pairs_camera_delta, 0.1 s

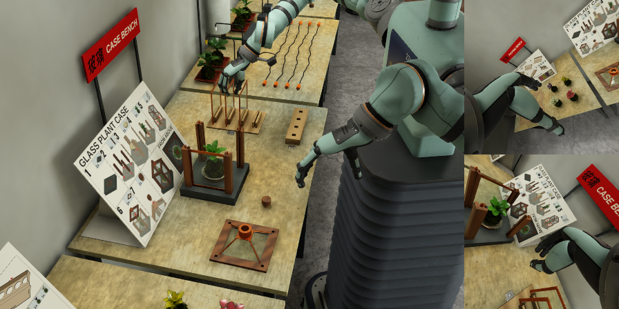R -1 -197 1563, -6 81 58, -94 15 -31, 16, tips 12 25 104, 18 53 105, 3 53 105. L 167 38 855, 2 79 61, 100 -7 5, 81, tips 13 10 103, 18 -89 104, 3 -89 105. Base. Camera 1007, -2 -79 -61

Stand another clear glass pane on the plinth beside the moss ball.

R: position x=+10 y=-19 z=+35 rotation rx=+0.4 ry=+7.5 rz=+5.1 grip=+1 thumb thumb_x=+0 thumb_y=+0 thumb_z=+0 index index_x=+0 index_y=+0 index_z=+0 middle middle_x=+0 middle_y=-1 middle_z=+0 | L: position x=+0 y=+0 z=+0 | base forward=+0 left=+0 turn_left=+0.0
